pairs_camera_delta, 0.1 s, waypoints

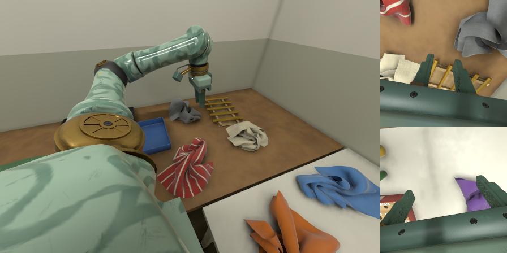R 309 391 -89, 0 74 67, -47 -60 65, 110. L 41 -101 529, 9 73 68, -32 -63 71, 35. Base. Head 62 42. Camera 413, 0 -74 -67

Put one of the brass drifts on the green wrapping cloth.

R: position x=+0 y=+1 z=+0 rotation rx=-0.3 ry=+0.1 rz=-0.1 | L: position x=+23 y=+1 z=+13 rotation rx=+0.7 ry=+2.1 rz=+0.2 | base forward=+0 left=+0 turn_left=+0.0 | head pan=-0.8 tilt=-0.2
